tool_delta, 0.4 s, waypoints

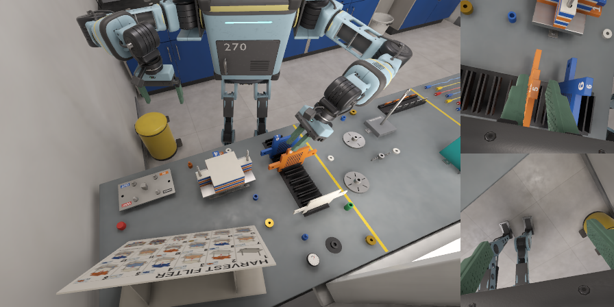R -249 487 580, 0 100 0, -100 0 5, 110. L 190 563 427, -50 84 -19, -34 0 94, 22. Base. Camera 726, -3 82 57, 100 4 0

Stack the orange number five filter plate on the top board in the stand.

L482501527500500500500 B500500500
